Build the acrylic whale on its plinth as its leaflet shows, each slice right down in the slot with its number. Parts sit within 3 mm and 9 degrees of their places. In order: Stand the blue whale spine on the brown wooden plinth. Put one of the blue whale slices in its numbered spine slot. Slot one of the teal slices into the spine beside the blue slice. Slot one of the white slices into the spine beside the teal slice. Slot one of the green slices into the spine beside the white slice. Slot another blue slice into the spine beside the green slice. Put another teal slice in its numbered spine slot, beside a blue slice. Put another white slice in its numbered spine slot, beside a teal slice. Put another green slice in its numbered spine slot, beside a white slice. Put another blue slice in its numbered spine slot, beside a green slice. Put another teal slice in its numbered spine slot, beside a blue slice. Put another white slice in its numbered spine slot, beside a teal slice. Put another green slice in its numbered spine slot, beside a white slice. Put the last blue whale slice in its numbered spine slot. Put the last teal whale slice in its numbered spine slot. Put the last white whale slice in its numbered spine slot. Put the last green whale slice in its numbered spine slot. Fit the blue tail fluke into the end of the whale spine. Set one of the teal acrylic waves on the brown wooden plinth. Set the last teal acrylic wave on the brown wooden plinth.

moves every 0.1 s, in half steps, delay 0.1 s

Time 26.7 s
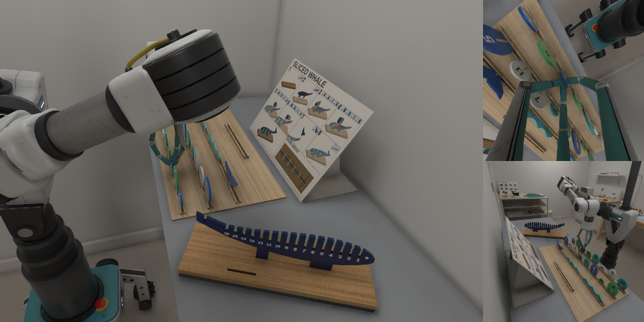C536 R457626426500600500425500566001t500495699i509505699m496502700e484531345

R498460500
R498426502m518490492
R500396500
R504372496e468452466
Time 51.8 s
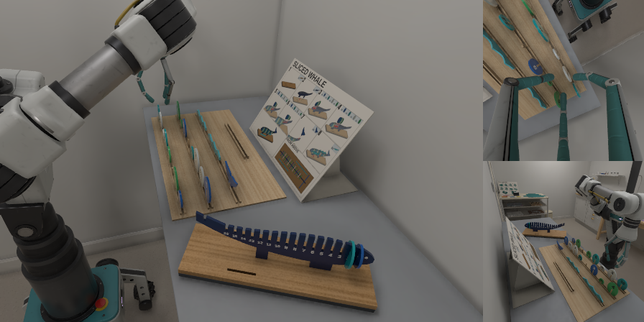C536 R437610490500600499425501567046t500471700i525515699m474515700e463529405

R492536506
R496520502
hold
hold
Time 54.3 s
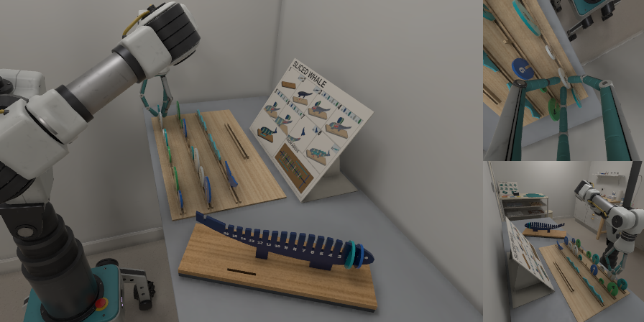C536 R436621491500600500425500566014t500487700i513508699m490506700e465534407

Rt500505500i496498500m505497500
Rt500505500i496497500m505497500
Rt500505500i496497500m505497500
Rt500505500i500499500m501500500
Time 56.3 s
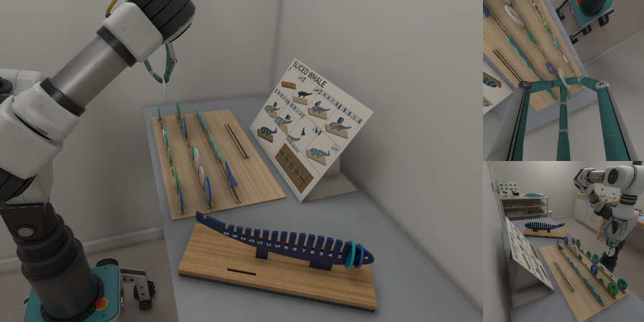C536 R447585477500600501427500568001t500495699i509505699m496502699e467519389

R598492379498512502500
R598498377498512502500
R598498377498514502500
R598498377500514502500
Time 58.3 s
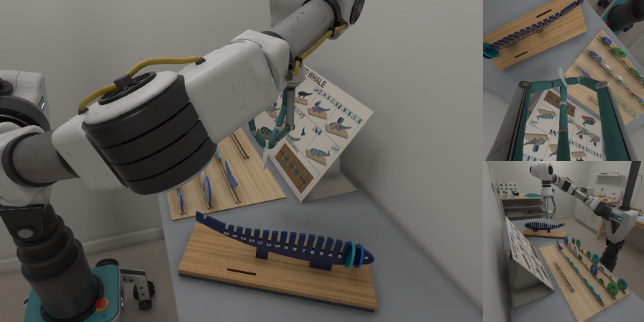C536 R523584385495600502456496590001t500495699i509505699m496502699e478535313

R598498377498514500500
R598498379498512500500
R596498379498510500500e502510494
R596500379
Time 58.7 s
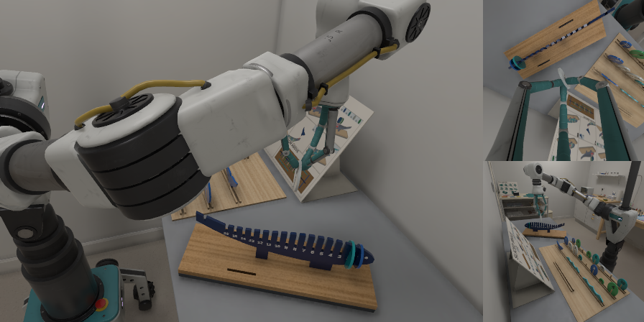C536 R537584369494600502461496592001t500495699i509505699m496502699e478537310

R592506383498506500500
R586514391
R569524413
R551530435
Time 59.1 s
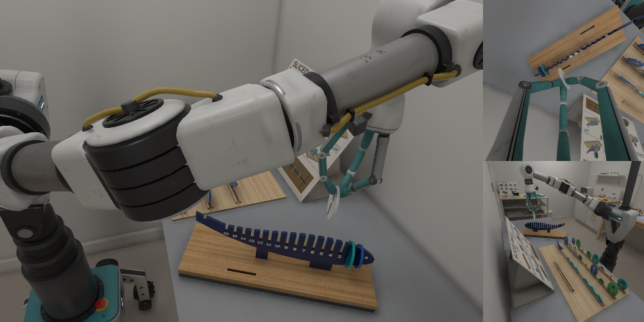C536 R552586350493600502464495593001t500495699i509505699m496502699e479539311

R529528460
R514522478
R504514492
hold
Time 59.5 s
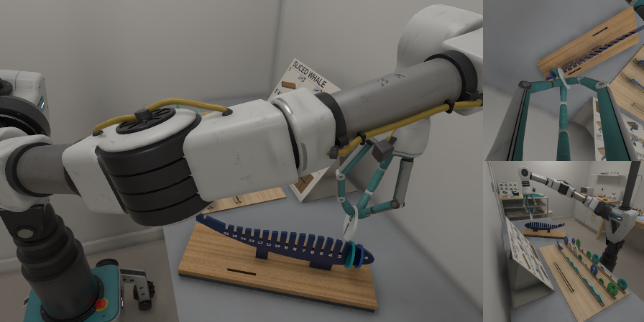C536 R557590344493600502464496593001t500495699i509505699m496502699e480541311

hold
hold
R496498502500500498500
hold
hold
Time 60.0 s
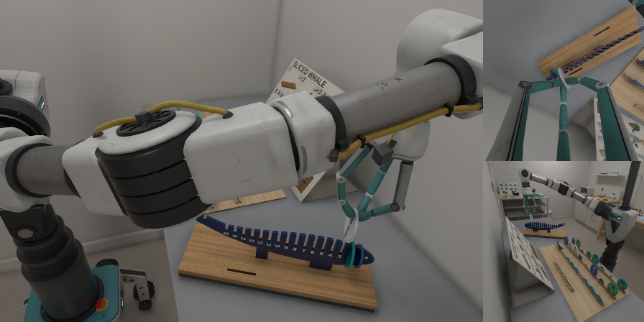C536 R557591344494600501464496593001t500495699i509505699m496502699e480542311

hold
R496510502500502498500
R496524504500504496500
R496538502
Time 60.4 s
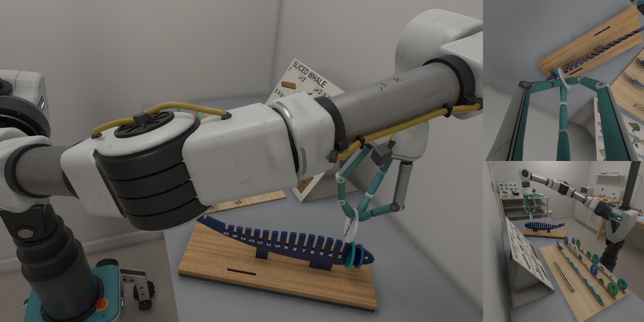C536 R557591344495600502465497593001t500495699i509505699m496502699e480542310

R496546502
R496550502
R496554502
R496554502
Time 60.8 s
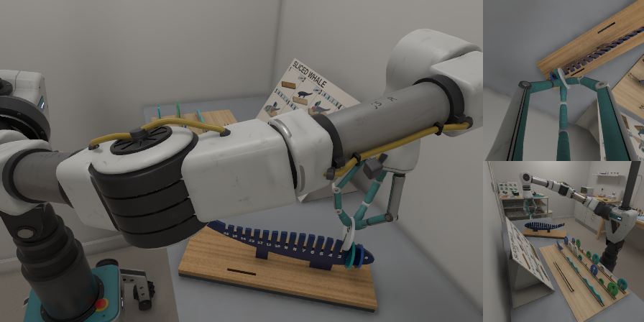C536 R557599345496600502466497594001t500495699i509505699m496502699e480545306

R498550500
R496538502
R498526502
R496514502
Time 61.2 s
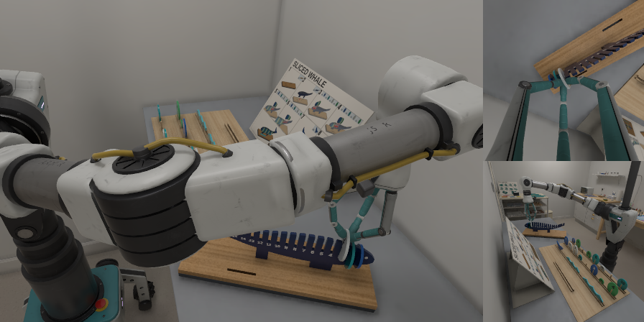C536 R557606345496600502466497594001t500495699i509505699m496502699e480548305

R496506502500500498500
hold
hold
hold
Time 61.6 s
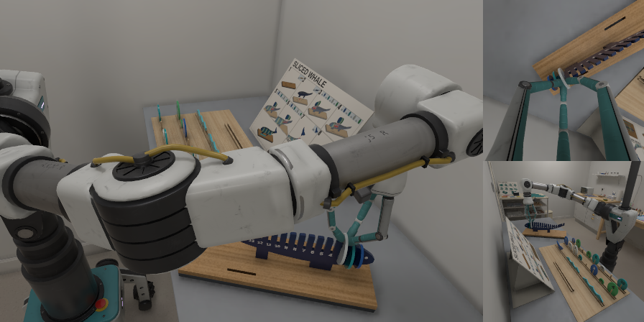C536 R557608345496600502466497594001t500495699i509505699m496502699e479549304

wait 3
R496494502
hold
hold
Rt500506498i492495497m508495497
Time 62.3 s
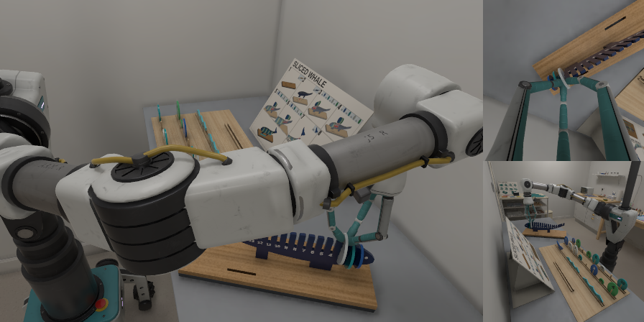C536 R557608345497600502466497594001t500495699i509505699m496502699e479549304

R496494502t500499500i500500501m500500501
R496490502i501500500m499500500
R496484502t500499500i501501500m499501500
R496482502t500499500i501501499m499501499
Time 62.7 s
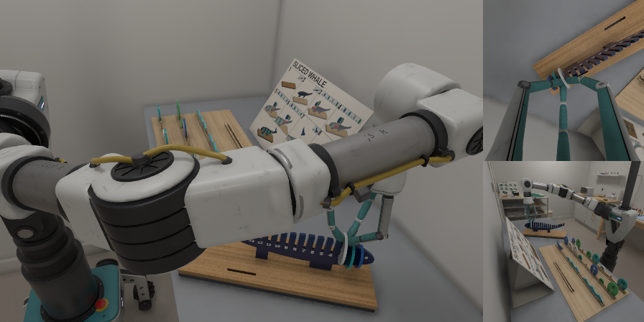C536 R557607345497600502466497594005t500493699i511506700m494503700e479549304

R496484502t500498499i502501499m498502499
R496488502t500492500i504502500m493504500
hold
Ri501501500
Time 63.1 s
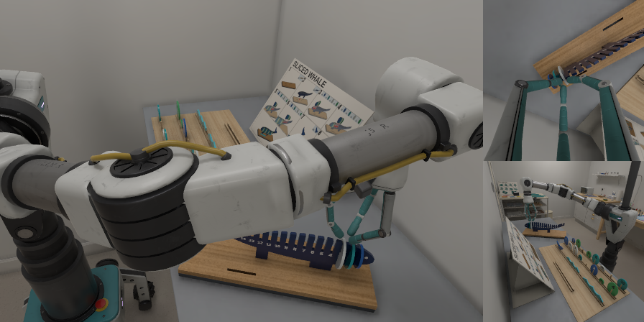C536 R557605345497600502466497594017t500486699i515508699m488507699e479548304

Ri499499500
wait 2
R498484502
R498472500
R498460500
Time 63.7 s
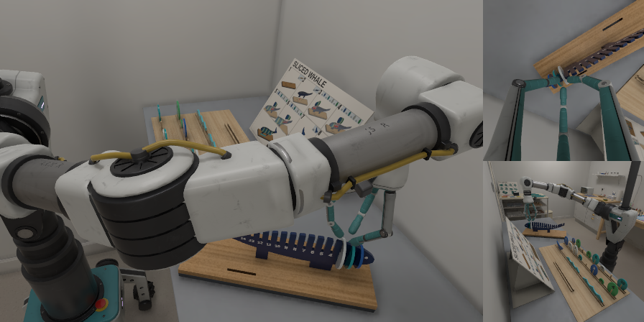C536 R557604345497600502466497594018t500485699i514508699m487507699e479547305

R496456502
R496464502
R496472502
hold
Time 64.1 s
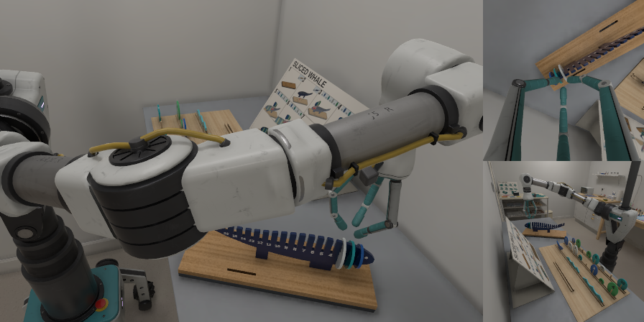C536 R557599345497600502466497594018t500485699i514508699m487507699e479545306

hold
hold
hold
B500501500
B500510500
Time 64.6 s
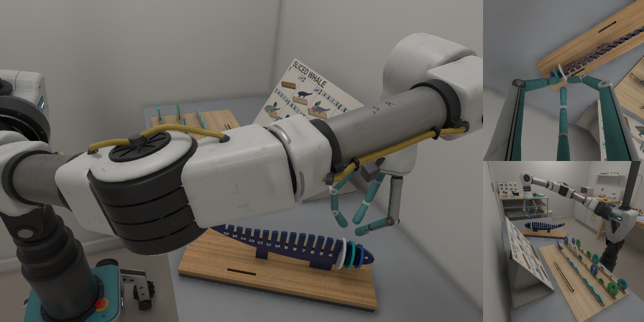C536 R557598345497600502466497594018t500485699i514508699m487507699e479545307

B500525500
B500539500
B501545500
B501540500
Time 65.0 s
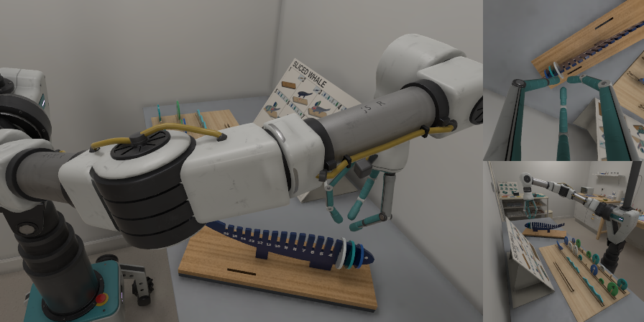C536 R554598354496600502466497594018t500485699i514507699m487507699e476544320

B500525500
hold
hold
hold
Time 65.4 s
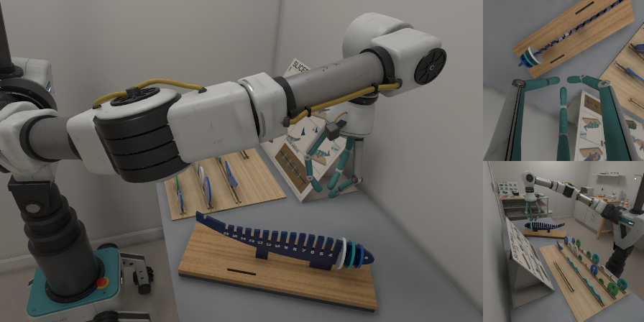C536 R550597366497600501466498594018t500485699i514507699m487507699e473545325

hold
hold
hold
hold
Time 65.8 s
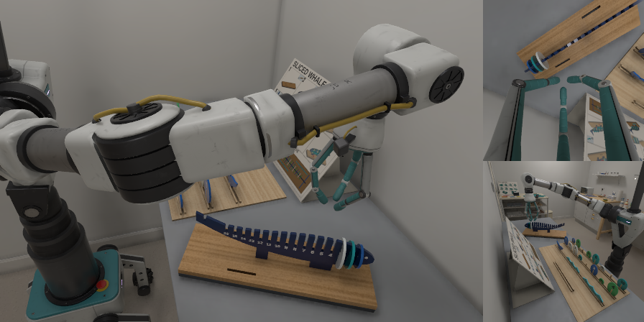C536 R551599361496600502466497594018t500485699i514507699m487507699e474545324

hold
hold
hold
R486498516t500497500i503502500m497502500
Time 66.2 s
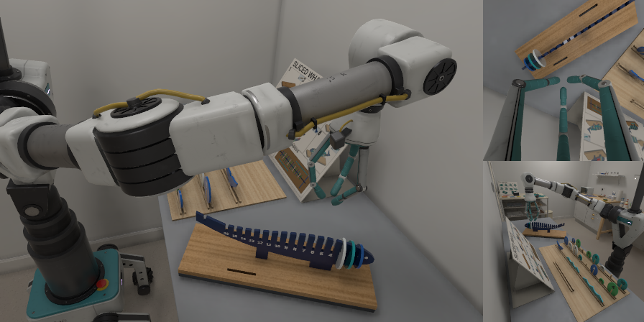C536 R551598364497600502466497594018t500485699i514507699m487507699e473545325

R474496534t500491500i507505500m492505500
R453496565500498500500t500487500i511507500m488507500
R437496589
R422498611500494500500
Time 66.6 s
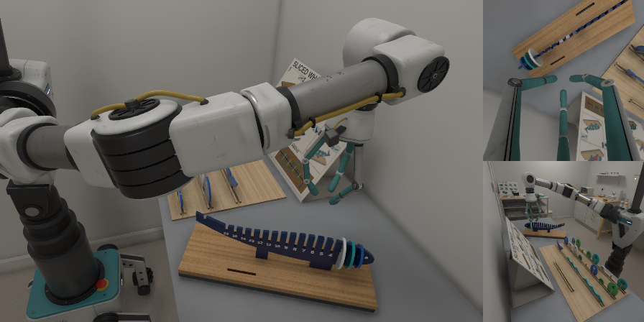C536 R547598368497600502465497594040t500473699i522513700m477513700e473545324

R412496623500492500500
R406496629500490500500
R404496631500488500500e508488524
R406498633500488500500e510484532
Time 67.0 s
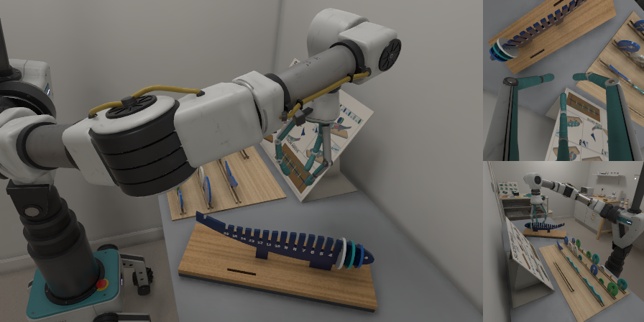C536 R537598384497600501462498593046t500471699i525515700m474515700e473544325

R406498633502486500500
R406498633502486500500
R404496633502484500500
R404498631500484500500
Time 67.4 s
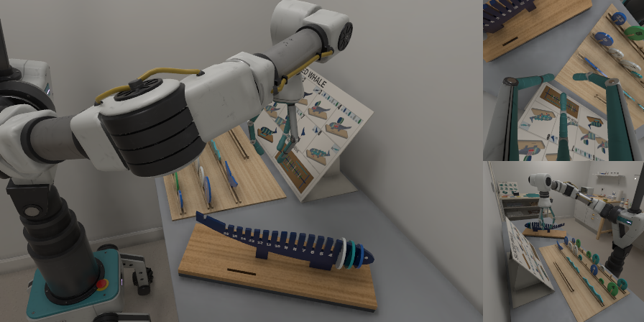C536 R521598406498600501455498589046t500471699i525515700m474515700e475540333

R404498633500484500500
R406498633500484500500e517478580
R406498633502484500500
R406498631502484498500
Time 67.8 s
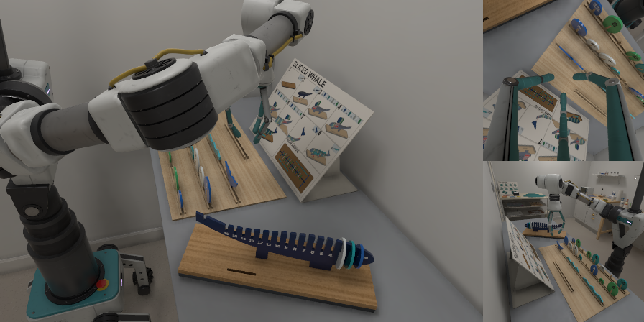C536 R508598426498600500448499585046t500471699i525515700m474515700e478537345

R406498631502484498500
R406498631500484498500
R406498633500486500500
R406498633500486500500
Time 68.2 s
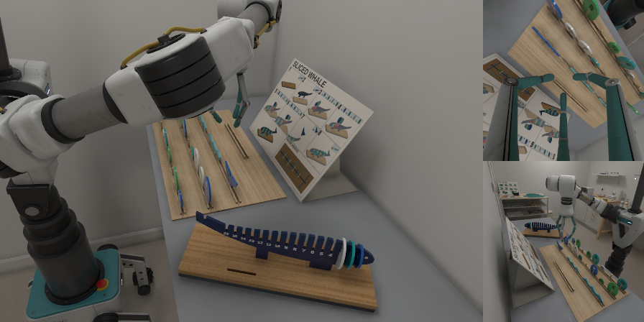C536 R494598445499600500441499581046t500471699i525515700m474515700e479533360

R406498633500486500500
R404500631500484500500
R404500633502484500500
R404502633502484498500
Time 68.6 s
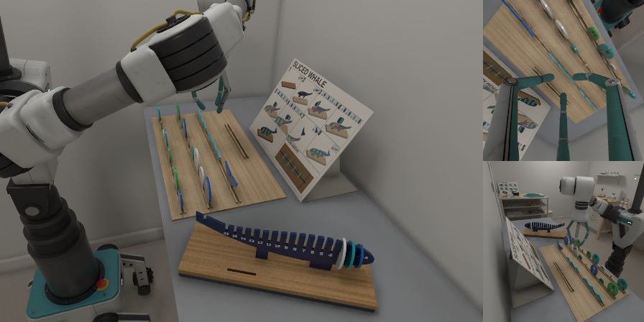C536 R482598463499600500436500577046t500471699i525515700m474515700e479532374

R406506633502484498500e468494628
R406510631500486498500
R406514631500486500500
R406522631500488500500
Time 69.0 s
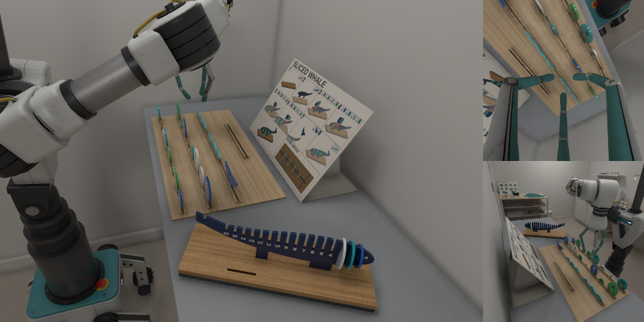C536 R467599485500600500429500571046t500471699i525515700m474515700e473531399

R408530629502490500500
R414542619
R423554605502496498500
R443560577
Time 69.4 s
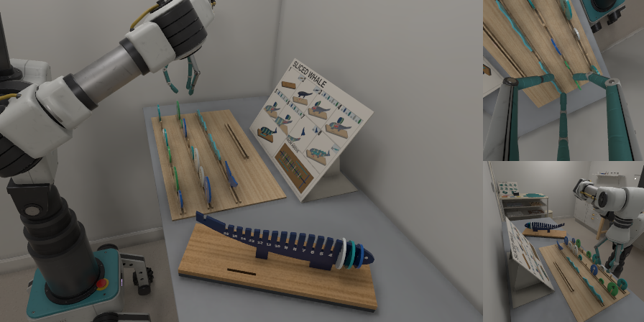C536 R454604504499600499426500567046t500471699i525515700m474515700e465534418

R461562551
R480550528
R490536512
hold
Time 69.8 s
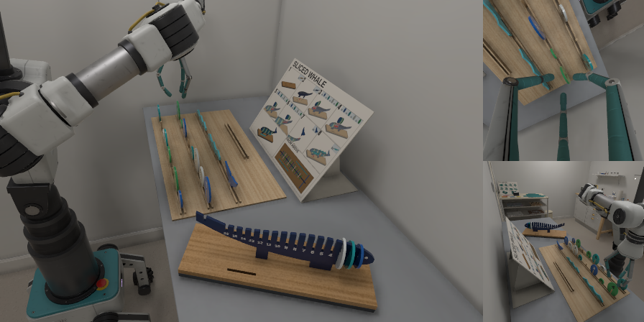C536 R448612512500600499425501567046t500471699i525515700m474515700e462538424

hold
hold
hold
hold
